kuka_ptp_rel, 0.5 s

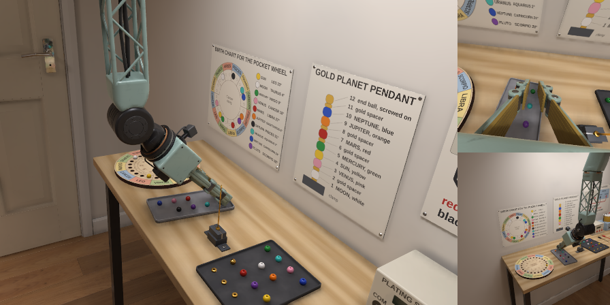R joints -18 52 125 -157 43 -2, 850 176 38, 71 -4 -70, -6 -100 0, 24. Torso joints 153. Base. Camera 346 -567 564, 52 75 -41, 84 -54 8

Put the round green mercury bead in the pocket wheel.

PTP_REL {A1 0.09, A2 -0.05, A3 -0.31, A4 0.15, A5 -0.98, A6 -0.25}
GRIP(9.6)
